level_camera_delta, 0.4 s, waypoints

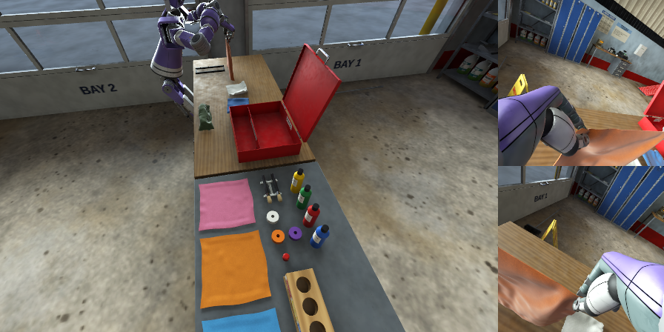R -156 561 1664, -12 99 8, 98 11 17, 0, tips 14 41 125, 17 51 126, 6 45 63, -11 43 56. L -206 562 1935, 9 54 -84, -98 -10 -18, 0, tips 15 -41 123, 18 -54 124, 6 -45 63, -10 -43 55. Base. Camera 1734, -1 76 64, 100 2 0

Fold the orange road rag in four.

R503508500499499507501t503523491i503478490m500500500r500500500 L503508501498500507501t502485494i502515493m500500500r500501501 B500500500
